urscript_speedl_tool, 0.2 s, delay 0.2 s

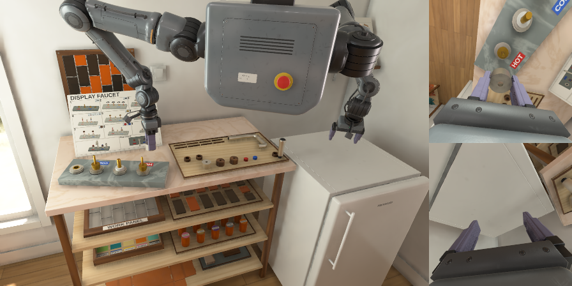R 594 578 1144, 11 88 46, -97 0 23, 94. L -242 600 1066, 0 100 0, -39 0 92, 43. Base. Camera 766, 2 48 88, 100 -4 0

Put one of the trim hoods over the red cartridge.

speedl(in_tool([0.000, 0.000, 0.000, 0.00, 0.00, 0.00]), a=5) # right
rq_move(0) # right
speedl(in_tool([0.007, 0.002, 0.025, 0.00, 0.00, 0.00]), a=5) # left
rq_move(164) # left
set_base([0.000, 0.000, 0.00])
